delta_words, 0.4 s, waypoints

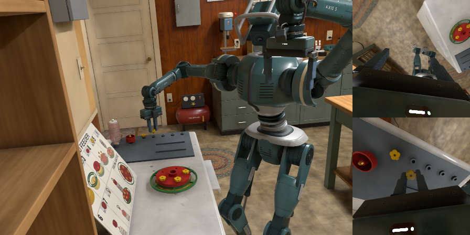R -174 588 1481, -1 100 0, 78 0 63, 24. L 291 209 800, 0 100 0, -67 0 74, 110. Base. Camera 653, -3 34 94, 100 8 0

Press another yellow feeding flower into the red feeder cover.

R right 23 up 27 near 139 cw 6 close 24 L right 0 B500500500
